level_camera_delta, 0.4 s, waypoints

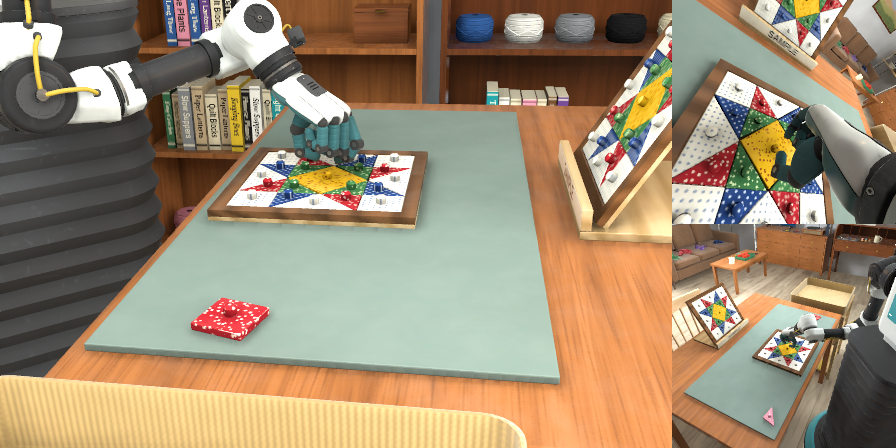R -24 368 1089, 0 100 0, 91 0 -42, 11, tips 18 28 107, 17 66 108, 6 43 74, -10 40 66, -21 39 59. Base. Camera 414, -1 39 92, 100 3 0

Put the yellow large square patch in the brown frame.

R535472553500499500555t498461517i498537517m500500500r500500500l500500500 B500500500
